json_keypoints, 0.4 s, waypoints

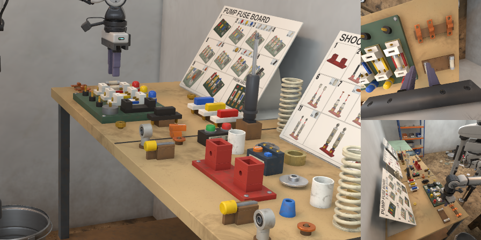R 721 -50 842, 0 0 -100, 57 82 0, 27. Base. Camera -728 -1085 1208, 84 46 -28, 50 -87 6
{"arm": {"points": [720.8, -50.4, 962.1, 707.2, -69.5, 842.1, 734.0, -31.2, 842.1]}, "base": [0.0, 0.0, 0.000]}

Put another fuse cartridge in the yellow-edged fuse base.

{"arm": {"points": [793.8, 4.9, 942.5, 780.8, -13.9, 822.4, 807.8, 24.1, 822.6]}}
